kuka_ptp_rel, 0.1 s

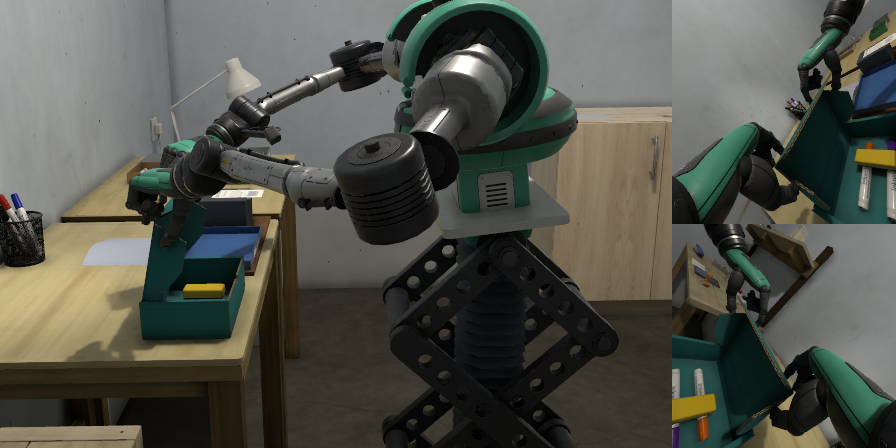R joints 80 65 -91 119 44 -20 31, 515 -97 179, 36 26 -90, 60 67 43, 27, tips 13 18 124, 15 75 125, 7 44 75, -10 40 66, -21 39 60. L joints 56 62 -65 120 45 -28 22, 510 85 180, 36 -26 -90, -62 65 -44, 27, tips 13 -18 124, 15 -76 126, 6 -43 74, -10 -40 66, -21 -39 60. Torso joints 253. Base. Camera 223 1298 520, 1 -96 -27, -100 0 -2

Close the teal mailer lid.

R: PTP_REL {A1 -4.38, A2 1.03, A3 2.74, A4 1.09, A5 -5.78, A6 1.56, A7 2.33}
R: GRIP(24.3)
R: SET_thumb({thumb_x 1.4, thumb_y 0.1, thumb_z 0.6})
L: PTP_REL {A1 -2.57, A2 1.19, A3 0.52, A4 0.91, A5 -3.01, A6 3.21, A7 0.57}
L: GRIP(24.3)
